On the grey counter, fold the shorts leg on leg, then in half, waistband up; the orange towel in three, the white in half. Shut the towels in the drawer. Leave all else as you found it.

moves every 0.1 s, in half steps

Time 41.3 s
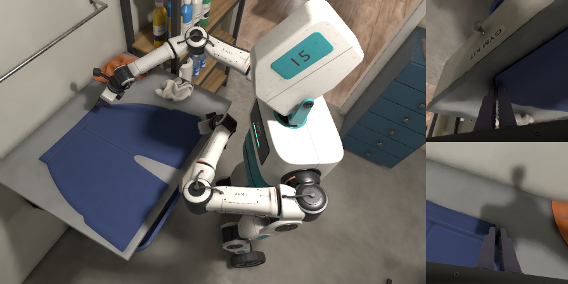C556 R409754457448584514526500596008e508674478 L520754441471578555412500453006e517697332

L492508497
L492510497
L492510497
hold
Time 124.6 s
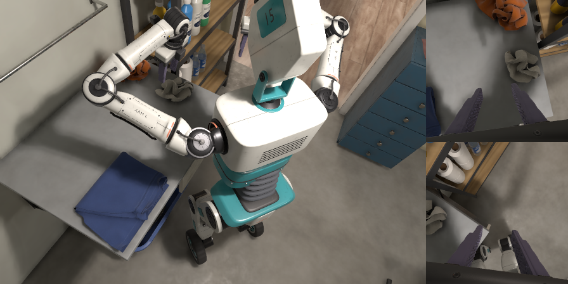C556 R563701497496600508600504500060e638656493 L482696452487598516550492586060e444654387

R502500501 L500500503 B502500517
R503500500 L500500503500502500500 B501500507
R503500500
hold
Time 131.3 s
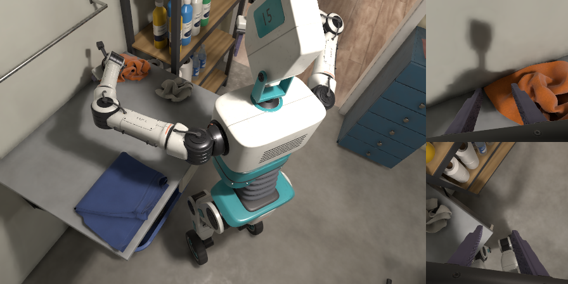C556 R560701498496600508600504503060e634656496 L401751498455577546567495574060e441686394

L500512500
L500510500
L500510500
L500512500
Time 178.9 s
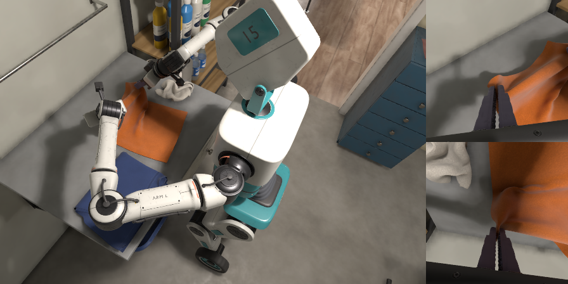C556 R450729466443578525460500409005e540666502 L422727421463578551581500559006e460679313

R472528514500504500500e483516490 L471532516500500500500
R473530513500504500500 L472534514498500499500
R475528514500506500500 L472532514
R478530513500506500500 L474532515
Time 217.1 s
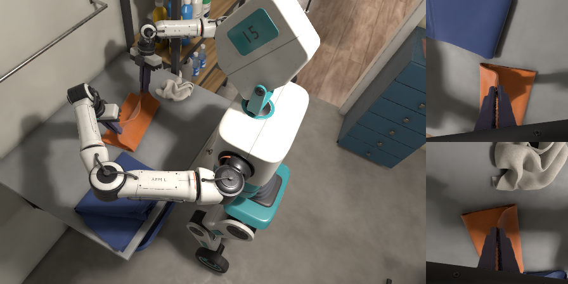C556 R456736465492596472580490441005e535675500 L440736411524595520403524504005e457675330

R476524509494520498500 L474524508499482494500
R477526508495520496500 L475524507500482493500
R478526506495520496500 L478524506500482493500
R478524506494520498500 L480524507500482493500
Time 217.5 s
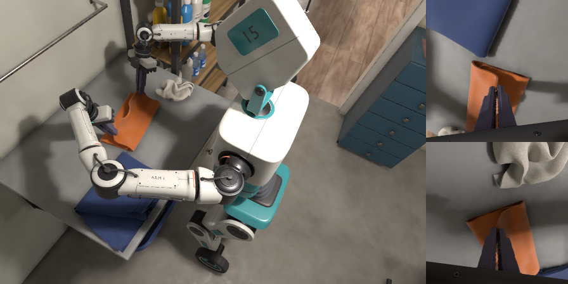C556 R451742467490595469570485430005e532679497 L434742412526594523405529490005e457678333

R481524509494520498500 L481526506500482493500
R482524507494520498500 L481524506500482493500
R482522504494518498500 L484524505502482494500
R485520504495516496500 L486520505501484496500
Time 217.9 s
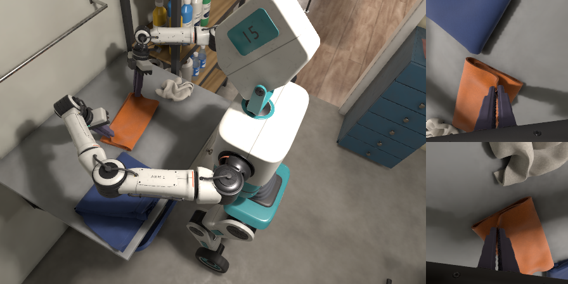C556 R447747468487593466559480422005e531682495 L430747414528592528409535478005e457682335

R490518503497512498500 L490516503500488497500
R493512502498508499500 L493512502500492497500
R496506502500506500500
hold
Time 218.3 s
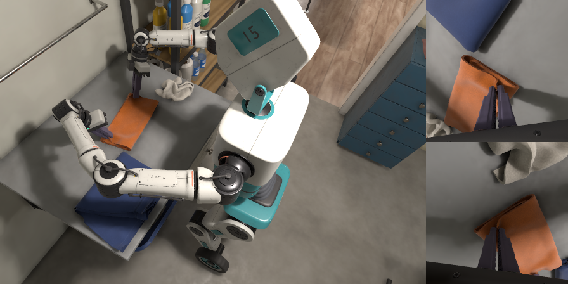C556 R445750469486593466553478418005e530684494 L428750414529591529412537472005e457683336

L500500500
hold
hold
R499500502 L497500500
R498498503502500501500 L496500499499500502500
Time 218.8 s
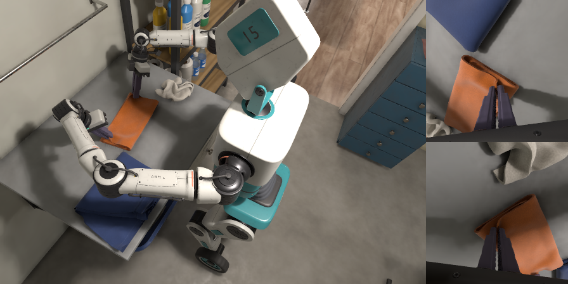C556 R445750469486593466553478418005e530684494 L428750414528591529411537472005e457683336

R495498504 L494500501498500503500
R494498505503500502504 L493500500498500506504
R494498505505498504500 L490500500497500508500
R494498508505498504507 L488500499497500508507
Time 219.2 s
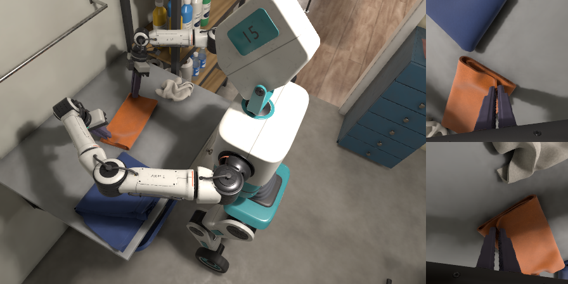C556 R444749470484593468554481418008e530683494 L427750414525593528410533471005e457682337

R491500508505500504500 L490500500497500508500
R491500508506500505504 L491500498497500508504
R492498507506500505500 L491500498498500509500
R495498506505500504500 L490500497498500509500
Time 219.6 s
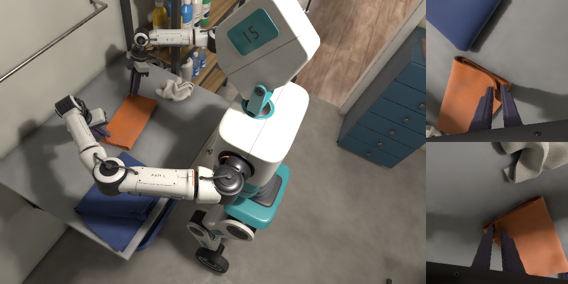C556 R442749472481594472554486417016e530682494 L424750414519595526408527471016e457681337

R495502506505500504500 L490502497497500508500
R495502506506500505505 L492502497497500508505
R495502506506500505500 L494502498497500508500
R496502505506500505500 L492500497497500508500
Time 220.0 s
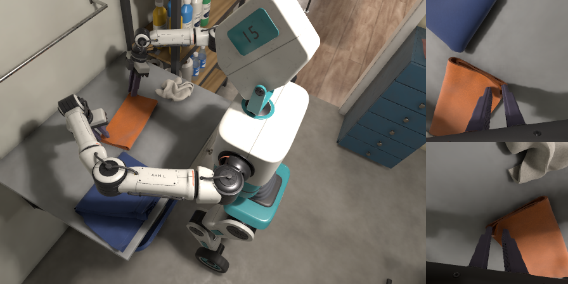C556 R441749473478595476555492417021e531682495 L423750413513596523407520470021e457680336

R495502506505500504500 L494502498497500508500
R497502508505500504504 L494504498497500508504
R497502508506500505500 L494504498497500508500
R496502505506500505500 L492502497497500508500
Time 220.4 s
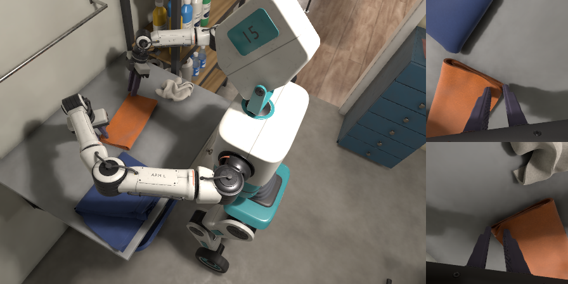C556 R440750475475595480555497416025e532681496 L421751413508597521406514470025e457679336

R496502505508500503500 L492500497498500509500
R495502506506500502500 L494500498500500507500
R496500505505500504500 L494502498498500506500
R496500505505500504500 L494502498496500505500
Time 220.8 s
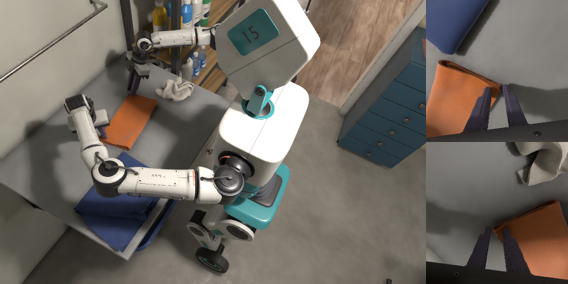C556 R439750476473595485555502416025e532681497 L420751412502598520405508469025e457678335

R497500508505500504500 L494500498498500506500
R496502505505500504500 L492500497498500506500
R496502505506500505500 L492502497498500506500
R497500508506500505500 L494502498498500506500
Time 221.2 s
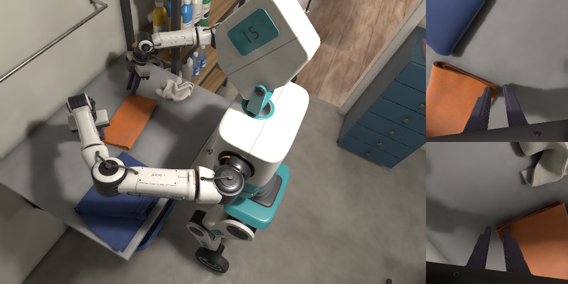C556 R438751477470595489555508417025e533680497 L418751412498598518405503469025e457678335

R497500508505500504500 L494500498498500506500
R495500506504500501500 L494498498498500506500
R496500505504500501500 L492498497496500505500
R496498505503500502500 L492498497496500505500
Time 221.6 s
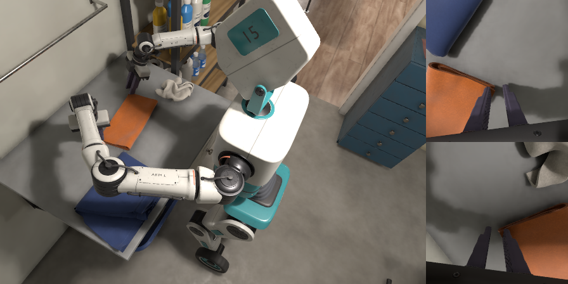C556 R438750478468594492555512417025e533680497 L417751411494599516405499469025e457677335

R495498506503502502500 L494498498498500506500
R495496506503500502500 L494498498498500506500
R496496505503500502500 L492496497499500504500
R498496506503500502500 L494496498499500504500
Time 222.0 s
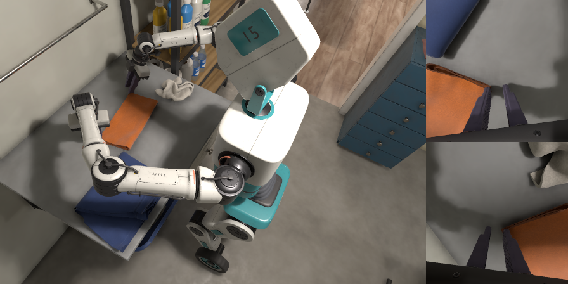C556 R437750480466594495554515417025e533679498 L415750410490598514405494469025e457676335

R498496506503500502500 L494494498499500504500
R496494505503500502504 L494494498498500503504
R496490505 L496492499499500502500
R498488503500500500506 L496488499500500500505
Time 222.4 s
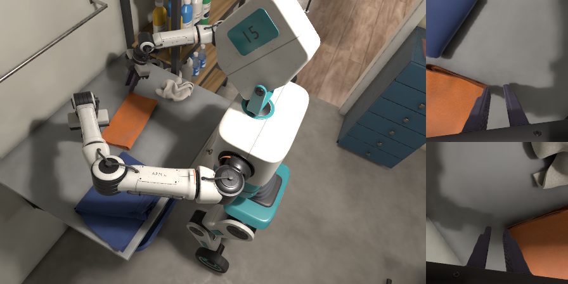C556 R436748481465594496554517418025e533678498 L414749410487598513405492470029e457675335

R497484500 L497482498
R497482500 L497480498
R498478503 L496480499
R498476503500500500504 L497478500500500500505
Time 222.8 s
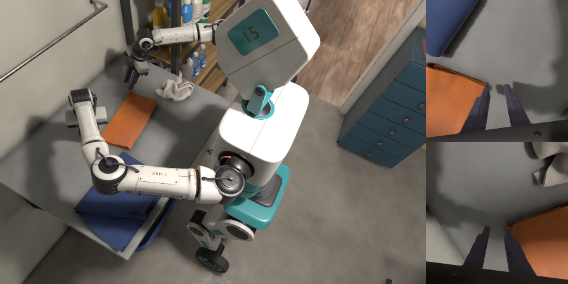C556 R436744481465594496554517417031e533677497 L413745410487598514405492469030e457673334

R500474503 L500476500500502500500
R504474501500498497503 L503474500500508500503
R513470500498498493500 L512470504498518499500
R524464498497496490503 L524466511496526499503
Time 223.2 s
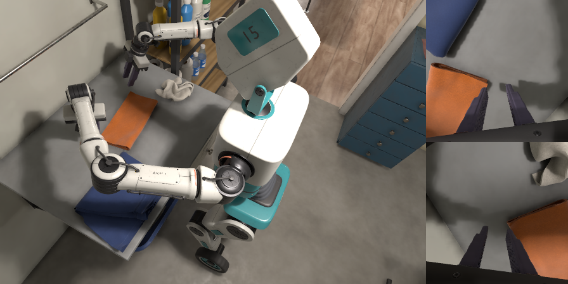C556 R437738481467594495555515418038e533674497 L414739410489598514403492476038e457671334

R536456495496496489500 L540462517496530499500
R546452492496496489504 L552458521497532498504
R554450490496494489500 L559456521498532499500e504472508
R560450490496494489503e527468517 L562452524498532499503
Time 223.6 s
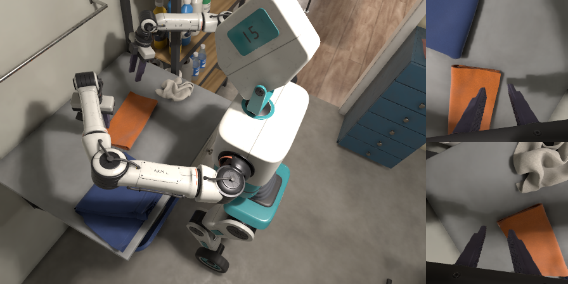C556 R447728480475596491559508420045e537668500 L425730414492599514400492500045e458666335

R562450491496496489500e528466516 L561452525497532498500
R559452491497496488500 L558456523497532498500
R556458494500492490500 L553458522496534499500
R556460499503490492500 L549458521496536502500
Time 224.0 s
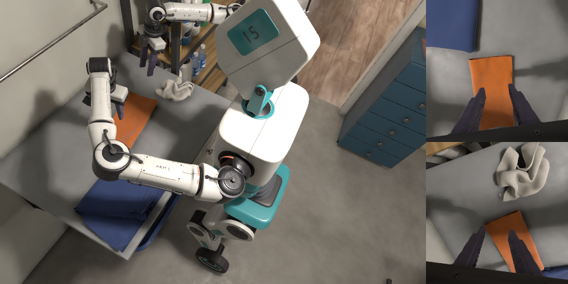C556 R460717478482598489563503422048e544662504 L437720420496599513404493526048e460661339

R557460500503490492500 L548456523496536502500
R559460501504490495500 L549458521496536502500
R561464505504490495500 L548458523496536502500
R564464505505490494500 L548458523496536502500
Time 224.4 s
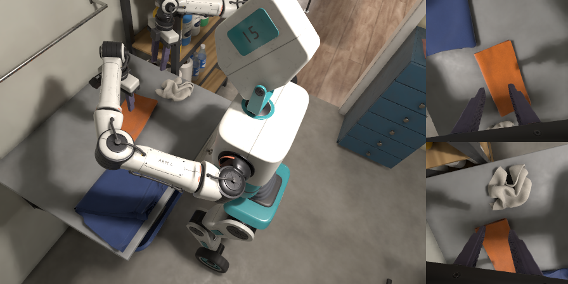C556 R473708479487599491569503427048e552658508 L448710425497599511415492552048e462656345

R561466505505490494500 L543462522496534502500
R554472505504490495500 L539466519496530502500
R541480505502492497500 L531472515498524503500
R529486504502496497500 L520482510499516502500
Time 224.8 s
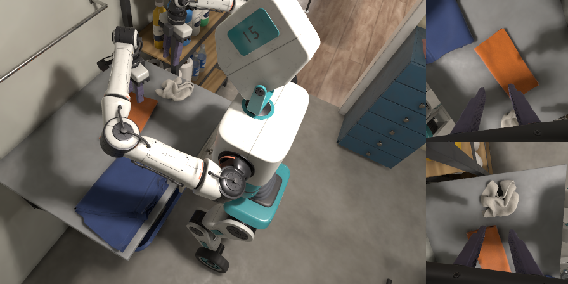C556 R485702480490599493574503433048e559656510 L457702429498600509429492570048e464652350

R516492502 L509490504500508500500
L502498501
hold
hold
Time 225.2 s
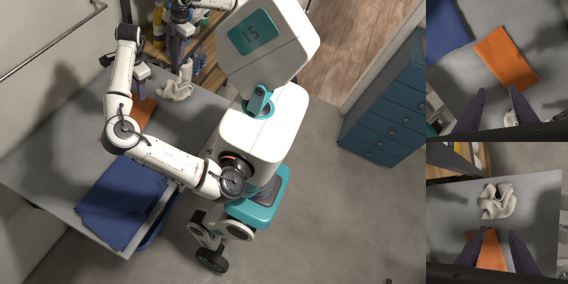C556 R487701481491599494574503433048e560655511 L458701430498600509432492573048e464652351

B500500499
L500500500 B500500490
B500500473
L502500504 B500500456
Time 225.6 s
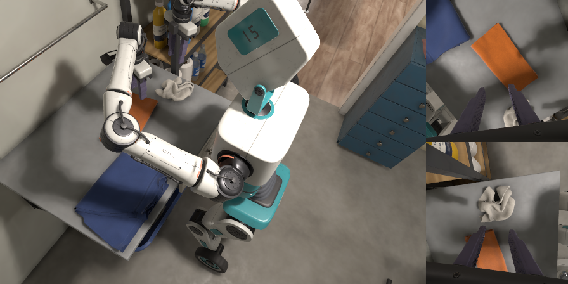C556 R490701484491599495572503430048e565655511 L460701434498600509435492575048e463652355

R503500502 B500500445
R503500502 B500500441
B500500444
B500500454
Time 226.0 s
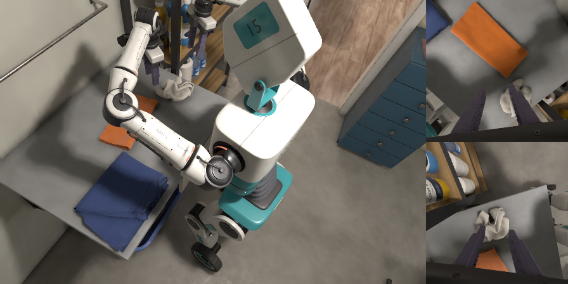C556 R509701497490599496558503419048e588655511 L470701453500600509449492586048e460652375

B500500471
R497500498 L498500499500500500500 B500500489
L497500498
hold
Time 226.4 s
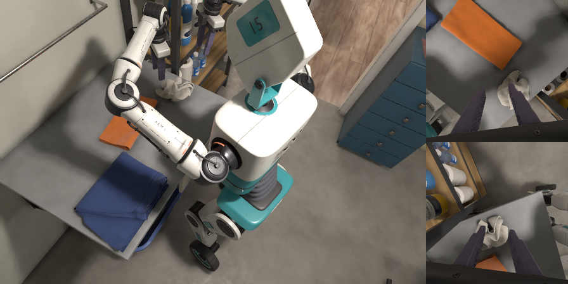C556 R515701500489599497554503416048e594655510 L474701458500600509453492588048e460652381

hold
hold
R499502502499506502500 L497504508499504502500
R499506504499512504500 L490508517498510503500
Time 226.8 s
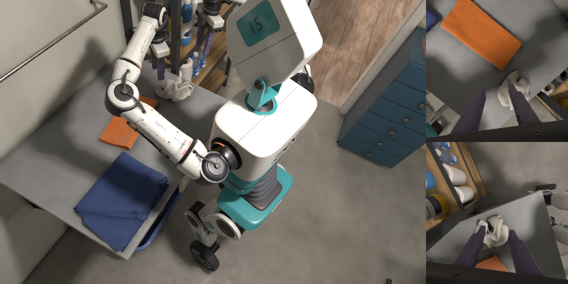C556 R515701500489599496553503415048e594655510 L474701459500600508454492589048e460652382

R501510506498518506500 L487516528495516506500
R501510508497522508500 L485522534495520506500
R501510508497524508500 L484526535497522508500
R498512509497526508500 L485530534496522509500
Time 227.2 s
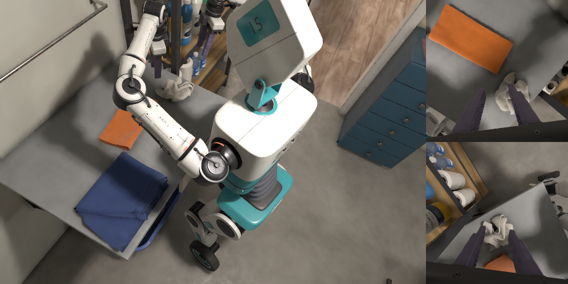C556 R515703502483599497538504408048e598657511 L470706466496600505468494595048e464654389

R498512509500526507500 L488534533496522509500
R500510510500524507500 L489538532496522509500
R501510508497524508500 L489540532496522509500
R501512508497524508500 L492540531495522506500
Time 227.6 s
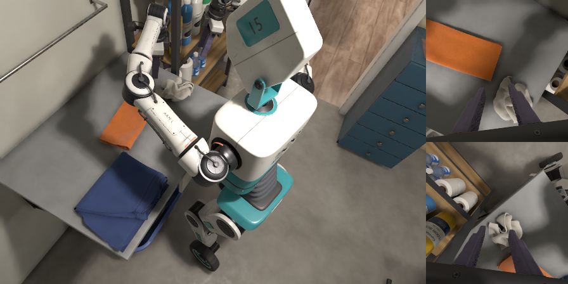C556 R515706503477597499519504402048e603659512 L468714473490600502485497599048e469658397

R500512510498524509500 L494544528495522506500
R500512510497524508500 L495546526496522509500
R500510510497526508500 L498550526496522509500
R501510508497526508500 L498552526496522509500
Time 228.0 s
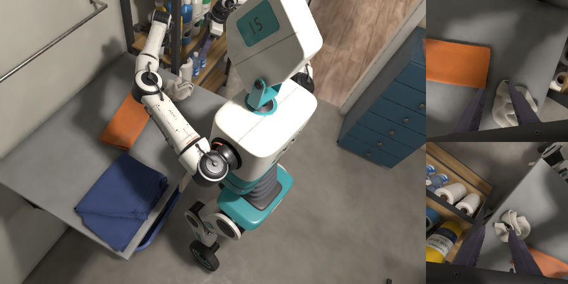C556 R515709506472596502500502400048e607661512 L467725479485599500502501600048e473663404

R500512510498524509500 L499560524497522508500
R500512510500522507497 L502562521497522508500
R500508507498520506497 L501554518497518508500
R499504504499514504497 L500540513496512505500
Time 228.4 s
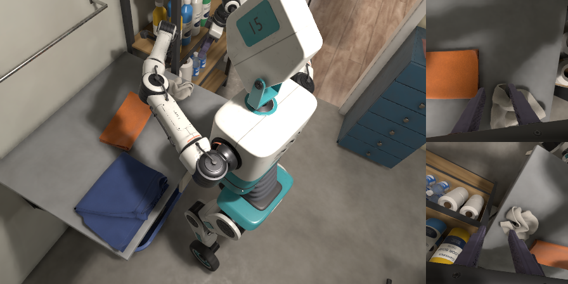C556 R515711508467594506482500402048e610663512 L467737484479598499518505598048e477670409

R500502503499506502497 L501520506499506502500
R500502500500502500497
R500500500
hold
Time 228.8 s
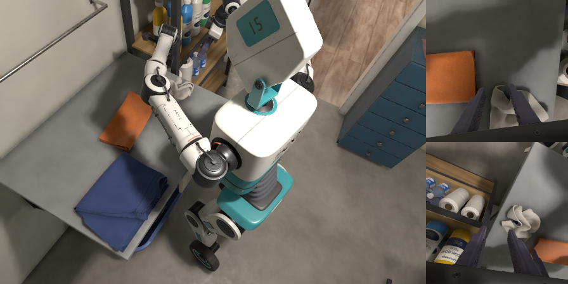C556 R515711508467594507479500402045e610663512 L467740484479598499521505598048e478672410

hold
hold
L500502500
L500506500
L500512500
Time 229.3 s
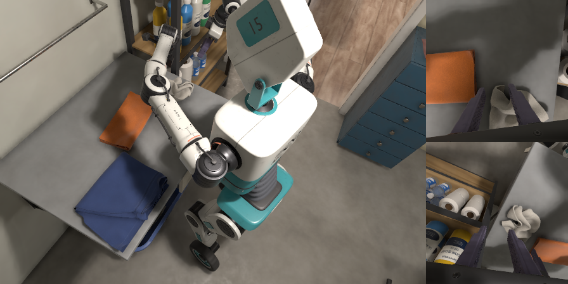C556 R515711508467594507479500402045e610663512 L467741484479598499521505598048e478672410

L500512500
L500512500
L501512498
L501512498
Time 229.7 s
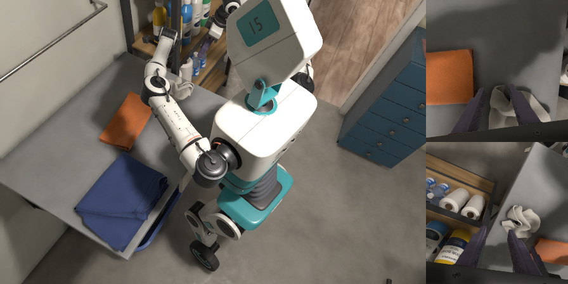C556 R515711508467594507479500402045e610663512 L467744484479598499521505598048e478673410

L500510500
L500510500
L500510500
L500512500
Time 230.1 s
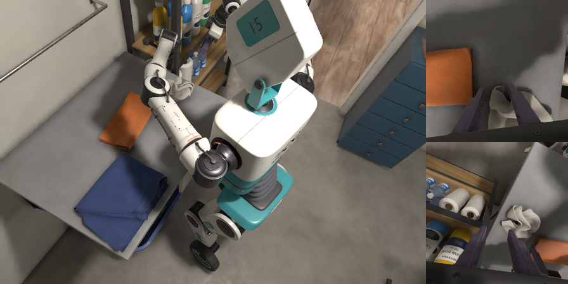C556 R515711508467594507479500402045e610663512 L467746484479598499521505598048e478674410

L500512500
L500510500
L500510500
L500512500
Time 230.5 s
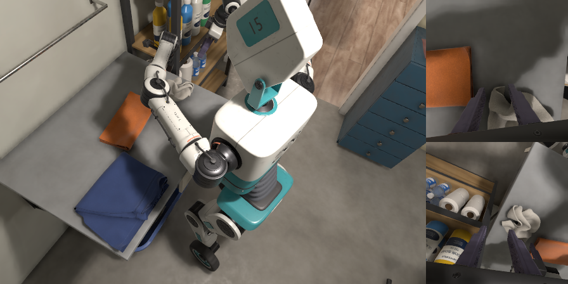C556 R515711508467594507479500402045e610663512 L467748484479598499521505598048e477676410

L500512500
L500510500
L500510500
L500512500
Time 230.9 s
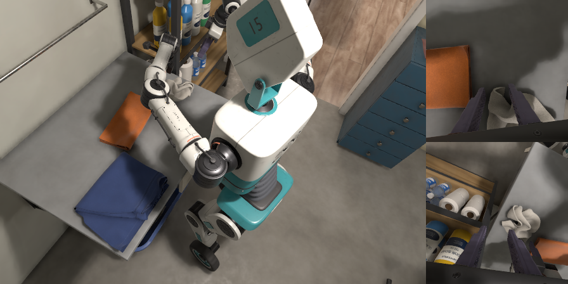C556 R515711508467594507479500402045e610663512 L467751484479598499521505598048e477677410

L502512501
L500512500
L500512500
L500510500
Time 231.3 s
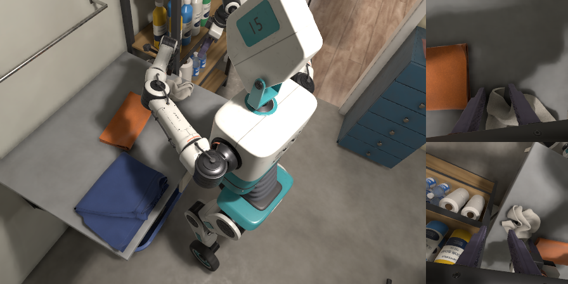C556 R515711508467594507479500402045e610663512 L467754484479598499521505598048e478678410

L500510500
L500510500
L500510500
L500508500
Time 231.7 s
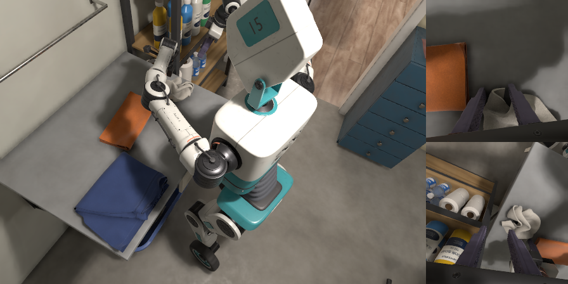C556 R515711508467594507479500402045e610663512 L467755484479598499521505598048e478679410

L500508500
L500508500500500500500
L500500500500500500503
L500500500500500500503
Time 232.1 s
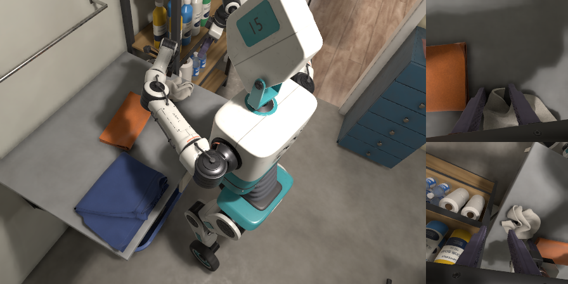C556 R515711508467594507479500402045e610663512 L467755484479598500521505598048e477679410

hold
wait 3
L498502499
hold
L498504499500500500494
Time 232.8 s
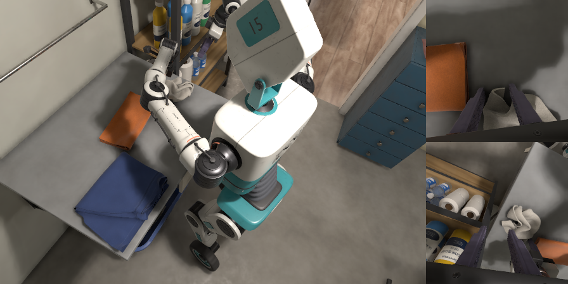C556 R515711508467594507479500402045e610663512 L467755484479598500521504598044e477679410

hold
L498504499497500500494
hold
L498506499500500500493
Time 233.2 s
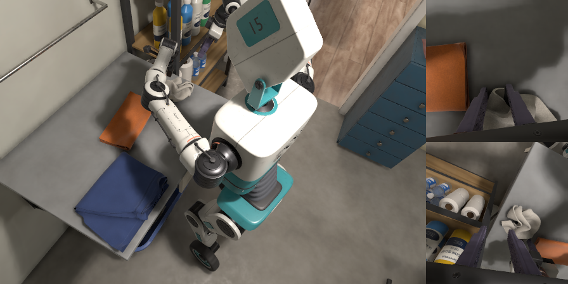C556 R515711508467594507479500402045e610663512 L467755485479598500521505598032e477679410

hold
hold
hold
L498506499497498500495
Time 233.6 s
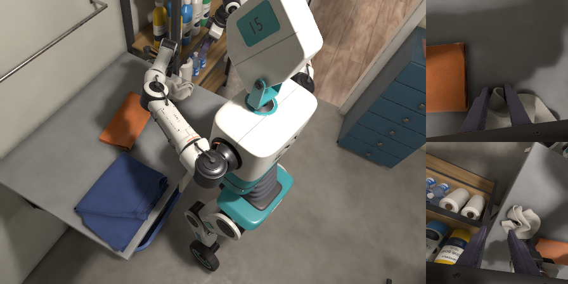C556 R515711508467594507479500402045e610663512 L467755485479598501521504598027e477679410

hold
hold
hold
L498506499499500502494
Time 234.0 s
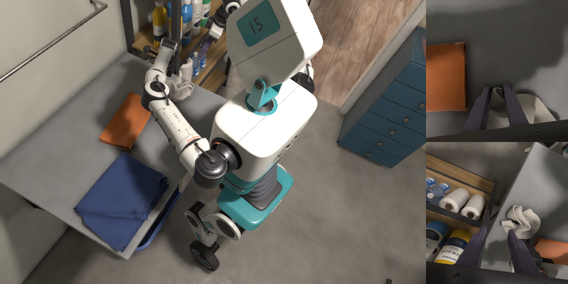C556 R515711508467594507479500402045e610663512 L467755485479598500520504598021e477680410

L498504499
hold
hold
L500504497500500500494
hold
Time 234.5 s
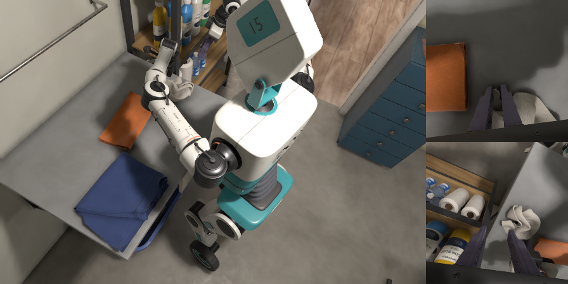C556 R515711508467594507479500402045e610663512 L467755484479598500520504598016e477679410

hold
L500504497497500500500
L498504499497500500494
L498506499
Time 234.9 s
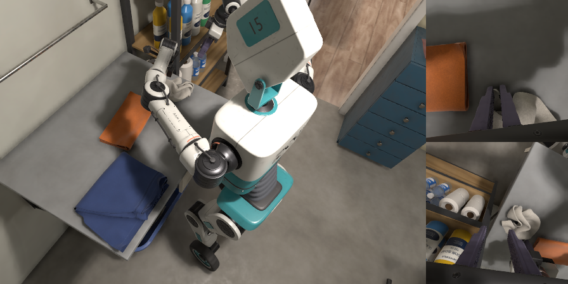C556 R515711508467594507479500402045e610663512 L467755484479598500520505598013e477680410

L498506499
hold
L498506499500500500493
L498504499
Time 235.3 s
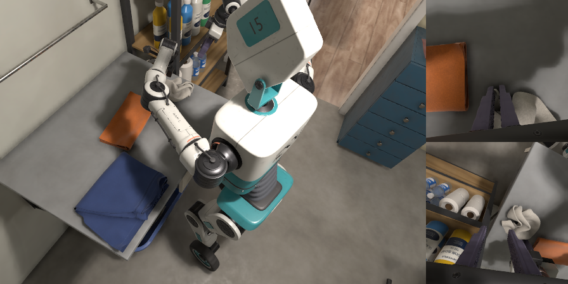C556 R515711508467594507479500402045e610663512 L467755484479598500520504598010e477680410

L498504499499500502495
L498506499499500502495
L498506499500500500495
hold
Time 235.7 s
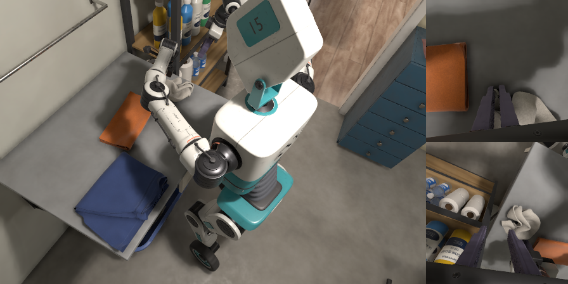C556 R515711508467594507479500402045e610663512 L467755484479598500521504598010e477680410

hold
L498504499
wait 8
R500502500500502500500 L500502497501496498500
R498502499500504500500 L500500497505492496500
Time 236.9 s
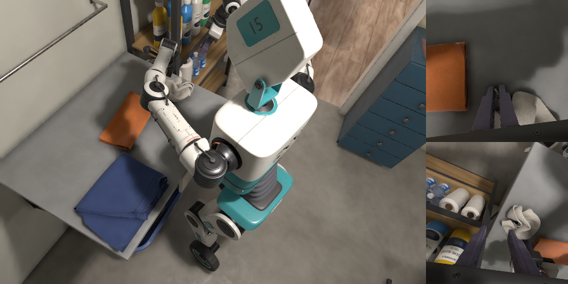C556 R515711508467594508478500402045e610663512 L467755484479598501519504598009e476679410

R496504499500506500500 L501496498510490493500
R494508498500506500500 L504492498514486491500
R492512497500508500500 L502488497517482490500
R490516497500510500500 L502486497518482489500
